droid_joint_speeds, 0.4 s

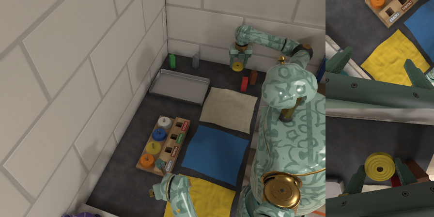R joints 126 115 -105 110 125 -122 115, 291 -588 885, 0 0 -100, -98 -21 0, 60. L joints 94 71 -59 123 134 -101 25, 460 251 1009, 22 -37 -90, -87 -50 -1, 110. Torso joints 223. Base. Camera 310 679 1987, 21 -61 -77, -96 -26 -5

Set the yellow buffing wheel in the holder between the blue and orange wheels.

[-0.12, -0.25, 0.30, 0.19, 0.40, -0.27, 0.23, 0.47, -0.07, -0.01, 0.07, 0.00, -0.01, -0.03, 0.01, 0.00, 0.003, 0.000, 0.000, 0.000]
